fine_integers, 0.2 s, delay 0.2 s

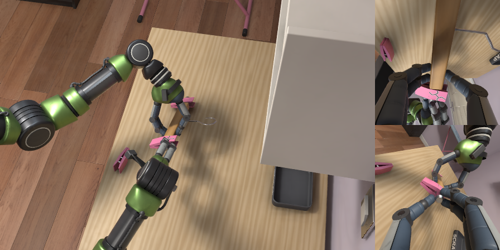R 606 -28 161, 70 55 -46, 62 -14 78, 9, tips 0 -13 145, 12 14 146, -12 13 147. L 675 23 129, -33 -48 -81, 68 -72 15, 22, tips 0 20 145, 12 -18 146, -12 -19 145. Base. Camera 206 -619 1308, 36 44 -82, 76 -65 -1
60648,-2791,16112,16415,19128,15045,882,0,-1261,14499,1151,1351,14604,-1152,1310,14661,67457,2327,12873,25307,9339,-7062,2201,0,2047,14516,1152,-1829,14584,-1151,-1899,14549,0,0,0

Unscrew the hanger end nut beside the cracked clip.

60734,-3026,16101,4706,21946,10273,0,0,-157,14099,1151,446,14302,-1151,409,14261,67475,2336,12908,25305,9340,-7079,728,0,22,13742,1151,143,13731,-1151,-215,13863,4,33,0
